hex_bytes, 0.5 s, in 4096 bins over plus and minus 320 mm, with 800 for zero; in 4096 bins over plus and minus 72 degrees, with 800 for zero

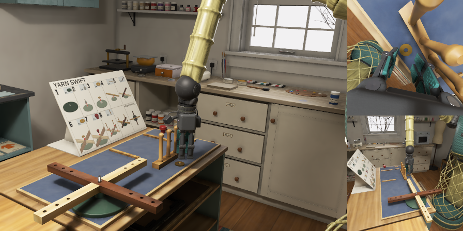R 58 463 1124, 0 100 0, -13 0 99, 43. Base. Camera 525, 1 28 96, 100 -4 0

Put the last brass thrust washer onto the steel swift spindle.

82D7E88097FC7FB8009E6800800800
